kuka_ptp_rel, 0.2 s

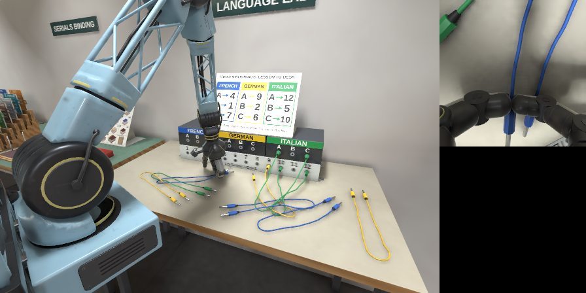R joints -2 37 19 120 -42 23 -9, 625 163 24, 13 -2 -99, 44 90 4, 0, tips 0 -13 156, 30 111 168, 0 9 158, -30 112 167. Torso joints 477. Base. Camera 5 -466 501, 66 66 -36, 70 -72 -2

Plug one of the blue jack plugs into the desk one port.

PTP_REL {A1 4.21, A2 -1.59, A3 6.79, A4 0.71, A5 2.60, A6 1.73, A7 -7.23}
SET_thumb({thumb_x 0.0, thumb_y 1.1, thumb_z 0.3})
SET_index({index_x 0.0, index_y -4.8, index_z 3.0})
SET_middle({middle_x 0.0, middle_y -0.1, middle_z 1.2})
SET_ring({ring_x 0.0, ring_y -2.2, ring_z 1.1})
